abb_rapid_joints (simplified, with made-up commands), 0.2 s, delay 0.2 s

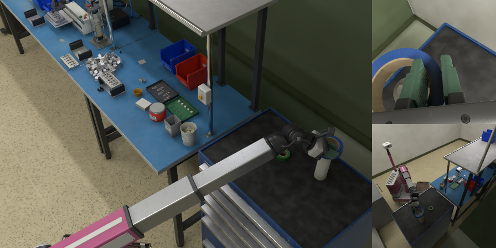R joints 62 109 250 288 -27 -54 -151, 422 -1061 220, 4 -87 -50, -100 -5 0, 20. Camera -718 -720 1490, 69 14 -71, 14 -99 -5
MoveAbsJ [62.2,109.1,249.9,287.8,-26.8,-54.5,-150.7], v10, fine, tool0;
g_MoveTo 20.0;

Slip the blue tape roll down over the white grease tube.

MoveAbsJ [62.1,107.1,244.0,281.4,-27.6,-52.7,-149.3], v150, fine, tool0;
g_MoveTo 0.0;
